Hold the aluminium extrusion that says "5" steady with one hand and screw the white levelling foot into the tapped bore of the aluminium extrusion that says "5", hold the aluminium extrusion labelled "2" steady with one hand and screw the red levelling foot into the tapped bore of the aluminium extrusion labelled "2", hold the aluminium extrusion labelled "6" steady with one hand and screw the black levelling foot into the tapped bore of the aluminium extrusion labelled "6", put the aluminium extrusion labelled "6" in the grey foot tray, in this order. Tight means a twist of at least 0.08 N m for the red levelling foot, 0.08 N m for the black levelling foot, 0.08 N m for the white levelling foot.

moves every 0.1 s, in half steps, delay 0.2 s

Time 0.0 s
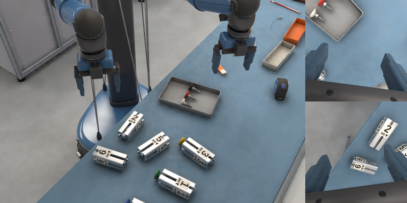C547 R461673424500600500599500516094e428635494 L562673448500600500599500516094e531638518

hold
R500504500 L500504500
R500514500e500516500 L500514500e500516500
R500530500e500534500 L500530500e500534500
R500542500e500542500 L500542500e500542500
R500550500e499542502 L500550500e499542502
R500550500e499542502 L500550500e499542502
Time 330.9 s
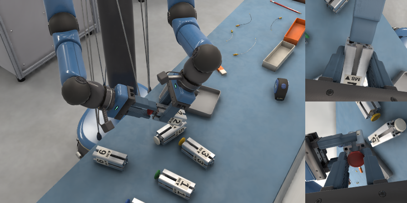C547 R500682411586550514450587495029e427654480 L507687412450587492484500599040e525654495

R500500500597556517500
R500500500599558518500
R502500501600558516500
R502500501600560516500
R500498500599560518500
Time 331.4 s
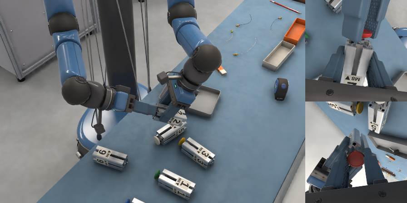C547 R500682411585550514456557569029e427654480 L507687412450587492484500599040e525654495

R500498500600558516500
R500500500600558516500
R500500500599558518500
R500500500599560518500
R500500500600560516500
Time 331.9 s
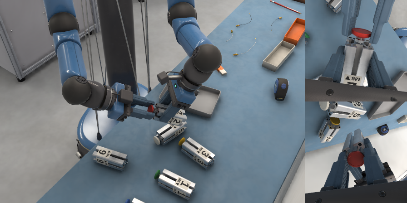C547 R500682411585550514499475597029e427654480 L507687412451587492483500599040e525654495

R500500500600560516500
R500500500600560516500
R500500500599558518500
R500500500600558516500
R500500500600560516500
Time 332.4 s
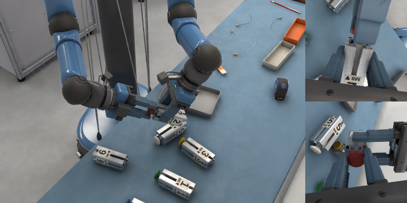C547 R500682411585551514549414512029e427654480 L507687412451587492483500599040e525654495

R500500500599560518500
R500498500599558518500
R500498500600558516500
R500500500600560516500
R500500500599560518500
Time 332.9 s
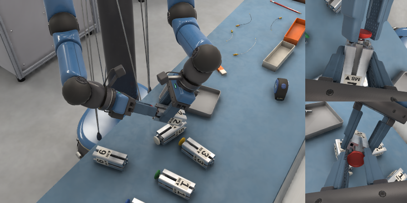C547 R500682411585550515538460417029e427654479 L507688412451587492483500599040e525654495

R500500500599560518500
R502498501600560516500
R502498501600560516500
R500500500592554514500
R500500500556534509500
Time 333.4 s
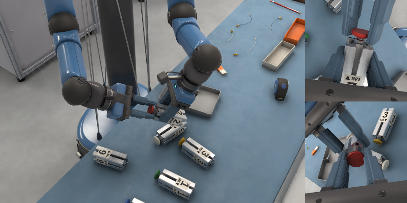C547 R500682411586550514484552416029e427654479 L507687412450587492484500599040e525654495

R499500502520512504500
hold
hold
R500500500497500501506
hold
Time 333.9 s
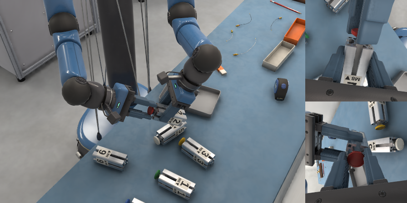C547 R500682411586549514462580454029e427654480 L507687412450586492484500599040e525654495

R502500501500500500500
hold
R499498502494496499500
R499498502458476494500
R499498502423454487500
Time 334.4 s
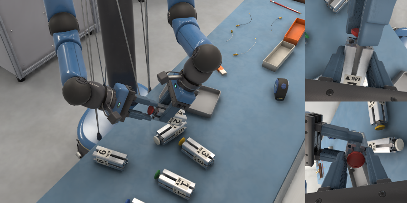C547 R500682411586550514461580453035e427654480 L507687412450586492484500599040e525654495

R500498500409446484500
R500498500405446484500
R500500500405444484500
R499500502405444484500
R499498502405444484500
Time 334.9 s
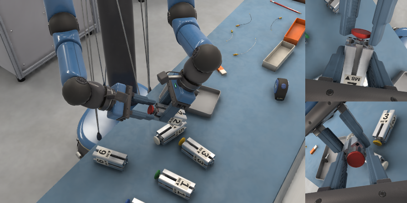C547 R500682411586550514497532405035e427654480 L507687412450586492484500599040e525654495

R499498502405444484500
R500498500405444484500
R500500500406446485500
R500500500405446484500
R499500502405444484500
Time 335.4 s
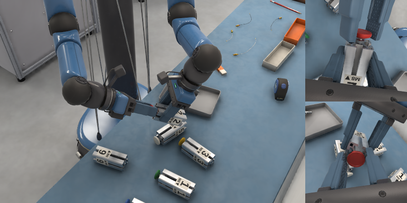C547 R500682411585550514544445429035e427654479 L507687412450586492484500599040e525654495

R499498502405444484500
R500498500405444484500
R500500500405446484500
R500500500405446484500
R499500502405444486500
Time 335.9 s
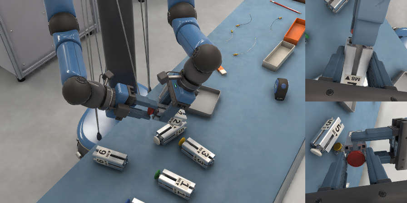C547 R500682411585550514548414516035e427654480 L507687412450586492484500599040e525654495

R499498502405444486500
R502498501405444484500
R500500500405444484500
R500498500405446484500
R499498502405446484500
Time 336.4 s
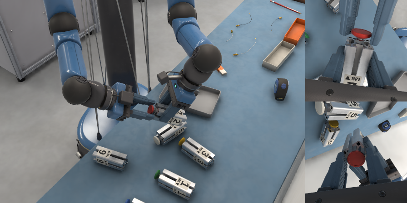C547 R500682411585550514500473596035e427654480 L507687412450586492484500599040e525654495

R499500502405444484500
R500500500405444484500
R500498500405444484500
R499498502413448486500
R499498502446468492500
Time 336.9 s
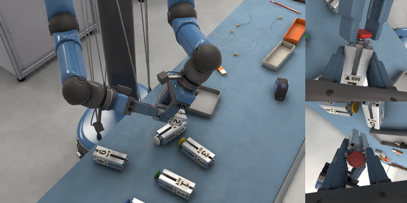C547 R500682411586550514455560567035e427654480 L507687412450586492484500599040e525654495

R500500500481490497500
hold
hold
R499498502500500500492
hold
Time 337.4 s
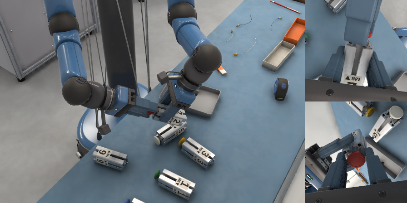C547 R500682411586550514448582523035e427654480 L507687412450586492484500599040e525654495

hold
hold
R502500501506504501500
R502500501539524507500
R500498500575544512500
R500498500589552515500
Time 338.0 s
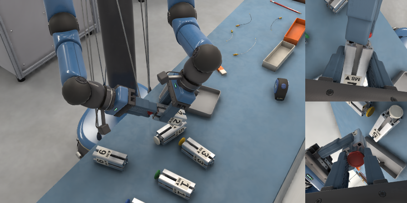C547 R500682411586550514448582524029e427654480 L507687412450586492484500599040e525654495

R500500500591554516500
R502500501592554514500
R502500501594554515500
R500498500593554517500
R500498500591554516500
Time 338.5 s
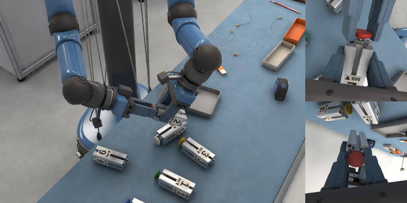C547 R500682411586550513471525592029e427654480 L507687412451587492484500599040e525654494

R502500501592556514500
R502500501594556515500
R500500500591554516500
R500498500591554516500
R500500500594554515500
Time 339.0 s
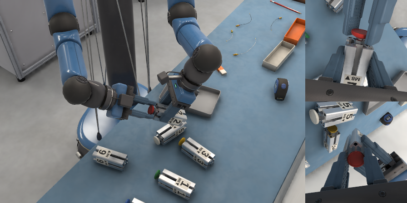C547 R500682411585550514523441577029e427654480 L507687412450586492484500599040e525654495

R500500500594554515500
R500500500591554516500
R500498500591556516500
R502498501591556516500
R502498501592554514500
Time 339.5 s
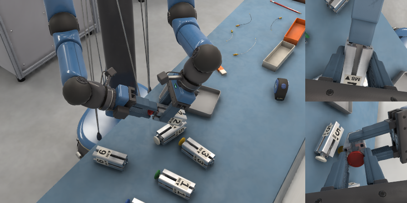C547 R500682411585551515552414496029e427654479 L507687412450587492483500599040e525654495

R502500501594554515500
R500500500587550514500
R500498500553532510500
R502498501519512503500
hold
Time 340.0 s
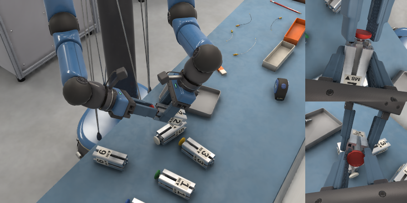C547 R500682411585550515533472410030e427654479 L507687412450586493484499599040e525654494

hold
R500498500500500500493
hold
hold
hold
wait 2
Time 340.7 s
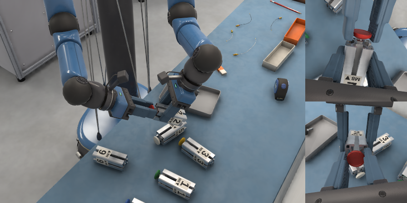C547 R500682411585551515528480406029e427654479 L507687412450586492484499599040e525654494

R502498501511508501500
R502498501534520504500
R500498500550530508500
R500498500553532510500
R500500500554532508500
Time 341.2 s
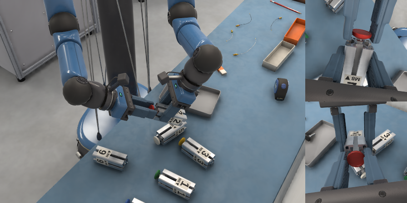C547 R500682411585550515520496402029e427654479 L507687413450586493484499599040e525653494

R500500500554534508500
R500500500541526508500
R500498500520512504500
hold
hold
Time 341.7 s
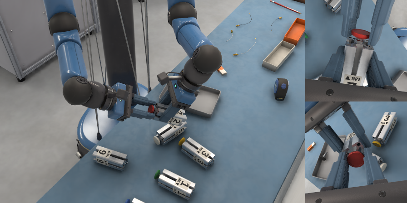C547 R500682411585550514494537407029e427654479 L507687413450586493484498599040e525653494

R500500500503502499515
hold
hold
hold
hold
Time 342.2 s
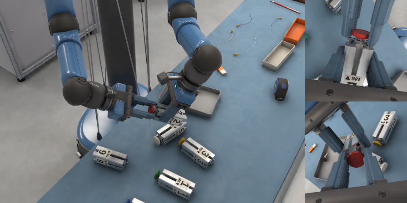C547 R500682411586550514494538408029e427654479 L507687412450587493484499599040e525653494

hold
R497498501497498501500
R482490500487492500500
R466482496471484496500
R452478493449470489500
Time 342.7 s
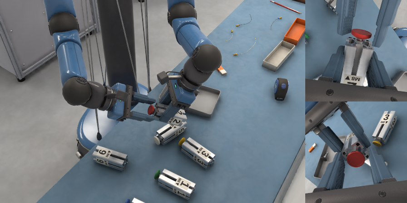C547 R500681411585550515494536407044e427654479 L507687412450586492484500599040e525654495

R444476491432458487500 L499498502501500498500
R444480491423454487500 L497500501501496489500
R447484493417452486500 L493500501503488481500
R449486494415450485500 L480502503507476474500
R451486495415450485500 L466504505509464471500
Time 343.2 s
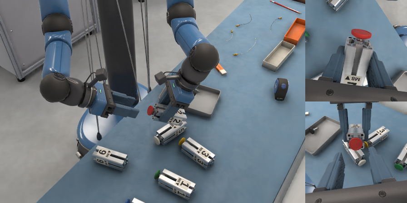C547 R486676409585550514528479406044e422654479 L506688412455589492481500598040e524654495

R454488494413450486500 L452504506510454469500
R455492495413448486500 L443504509512450473500
R456492493413448486500 L440504511514448478500
R458492494411448485500 L438506510513446480500
R460494495411448485500 L437514512516446483500
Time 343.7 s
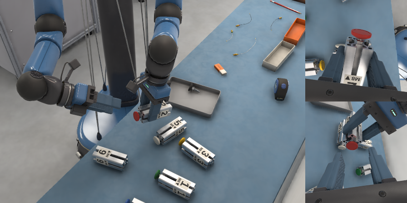C547 R473673407585550514552419474044e416654478 L494689414484598490445500583040e513655496

R460494495411448485500 L440526511516448486500
R458494494413448486500 L457554509512464490500
R460496495413448486500 L475580505505480494500
R463496494413450486500 L491584504
R466496496415452485500 L499572502500498500500
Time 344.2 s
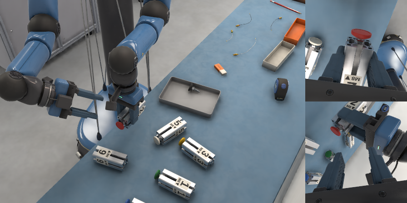C547 R461671405585550514530431566044e412653476 L480699417501600499415501553040e502651493

R471496496427458489500 L502554501
R475496496441466492500 L503534499
R480498499456474493500 L502514501
R488498501471484494500 L500502500
R496498500486492497500
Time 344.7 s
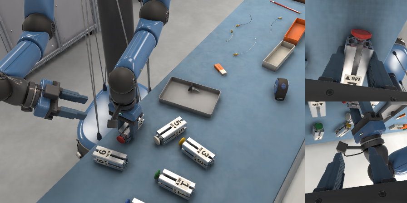C547 R453671404585550514490489599044e408652475 L479715417501600500414501551040e501651493

L500500500500500500500
hold
R500500500
L500500500500500500514
L500500500500500500510
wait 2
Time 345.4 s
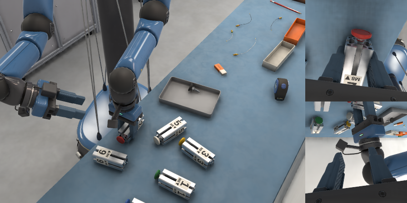C547 R452671404586550514485499599044e407652475 L479715417501600499414501551040e502652494

hold
hold
L501496503
L501474503
L502446501
L506420505500504500500
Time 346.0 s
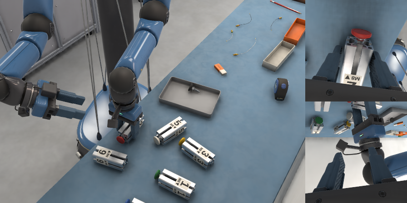C547 R451671404586550514485499599044e407652475 L479715417501600499414501551050e502652494

R504500502 L515412515500510500500
R525500504 L540436535503526499500
R553498510 L565468552503544499500
R583498514 L575488555498552499500
R600500516499500502500 L578496550494552499500
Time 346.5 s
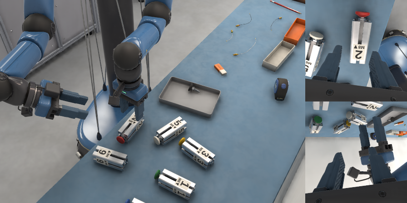C547 R455671404586550514485499599044e408652475 L485696422501600499422501563050e504654497

R594500515 L576498544491552500500
R574498514498500499500 L574500544492552498500
R549500510 L574500544491552495500
R529500504 L575502546492552494500
R514498503 L578504550495552493500
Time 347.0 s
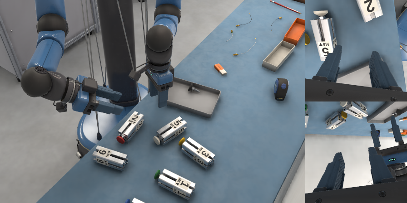C547 R478671408585550514484500599044e418654478 L507695435500600492462508592050e513664513

L579506555497552492500
L579510564500552491500
L577514577501550489500
L567522587505546491500
L555528588508540493500
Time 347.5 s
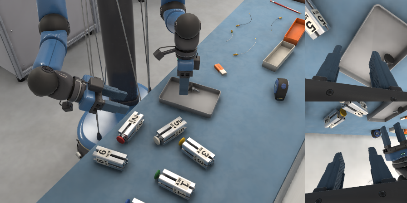C547 R481671408585550513485500599044e419654478 L528696451501599488512512599050e519670529

L540532562511530497500
L528534533513522500500
L516528513511512501500
L505516503507502499500
hold
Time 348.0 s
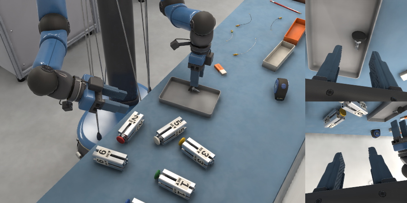C547 R481670409586550513485500599044e419654478 L540704467501600495541504591050e519672543

hold
L499500502500500500500
hold
L500500500500500500464
R501500498
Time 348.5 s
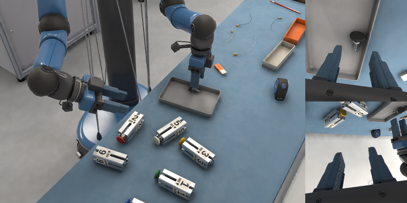C547 R481671408586550513485500599044e419654478 L541706468501600497541502591050e519672542

hold
hold
hold
hold
L500500500
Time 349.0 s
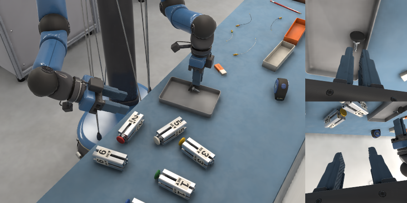C547 R481671408586550514485500599044e419654478 L541706467501600497541502591014e519672542

L504508497502498501500
L510516494502496501500
L510528494502496501500
L507536495502496501500
L504534497
L500528500500500500500
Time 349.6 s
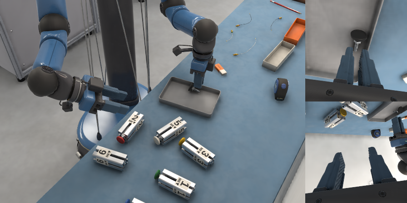C547 R481671408586550513485500599044e419654478 L542708467501600498539501592014e520671541

L499522502502502501500
L499514502
L500506500
hold
hold
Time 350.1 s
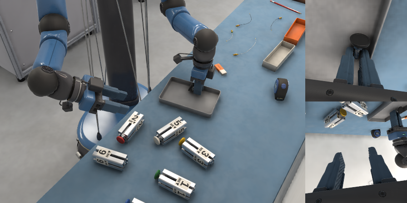C547 R481671408586550513485500599044e419654478 L543717466500600500539500592014e520671542

hold
L500500500500500500486
hold
hold
L500498500
hold
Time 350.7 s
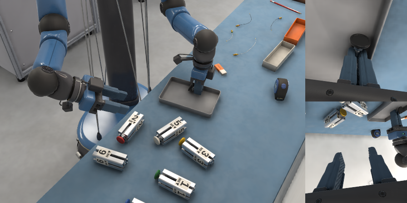C547 R481671408586550513485500599044e419654478 L543717466500600500539500592007e520671542

hold
L500486500
L500460500
L505428487492500498500
L512400459480500494500
L506396429475494496500
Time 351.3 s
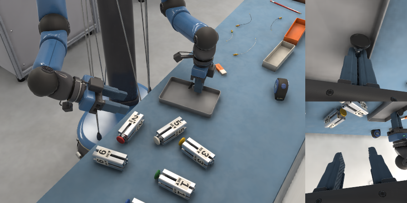C547 R481671408586550513485500599044e419654478 L543713466500600500539500592006e520671541

L485412400477486501500
L466440389484478510500
L451468395496474516500
L444488409505474521500
L441498424508474523500
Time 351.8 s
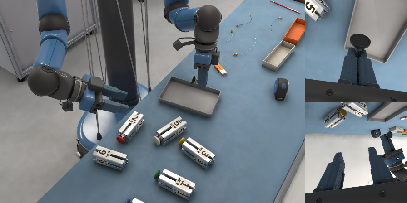C547 R481671408585550513485500599044e419654478 L540689445501598481529517594006e523668525

L438500433513472523500
L436502441518472521500
L437502449519474519500
L438502454517476516500
R511508501 L444500460512480511500
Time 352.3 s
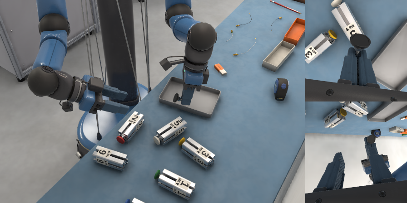C547 R481671408585550513485500599044e419654478 L524688424486599491501509600006e523659503

R533520506 L453500464505486507500
R555532511500498500500 L464500474500492504500
R574544514 L481500488
R576544515 L492500498
R563538513 L498500499
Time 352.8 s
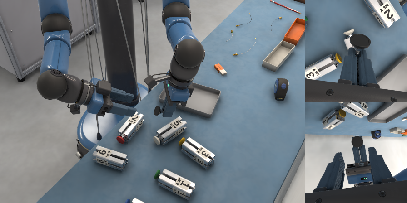C547 R488675409585550514484499599044e422654479 L510688413477597497484499599006e520652492

R544526507
R525514504
R511506501
R504500502
hold
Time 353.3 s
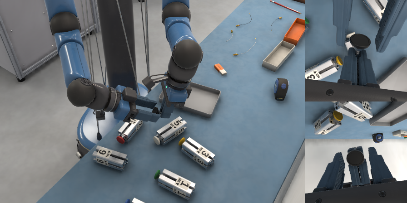C547 R503684412585550514484499599044e428654479 L509688413477597497484500599006e520652492

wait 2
R500500500
R500500500498500499460
R500500500498500499460
R499500502500500500460 L499498502
R499498502500500500462
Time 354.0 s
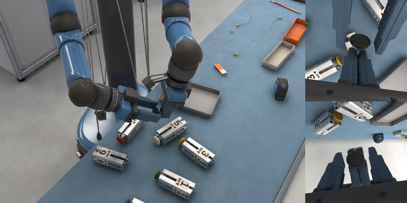C547 R504684412585550514484500599044e428654480 L509688413477597497484500599006e520652492

hold
hold
L500500500500498500500
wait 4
L501500498500500500540
L501500498500500500540
L500500500500498500540
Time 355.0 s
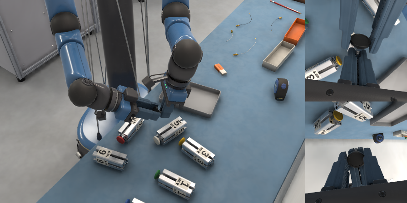C547 R503684412585550514484500599028e428654480 L509688413477597497484500599006e520652492

R500500500 L500500500500498500540
L499500502500500500535
hold
hold
L500498500
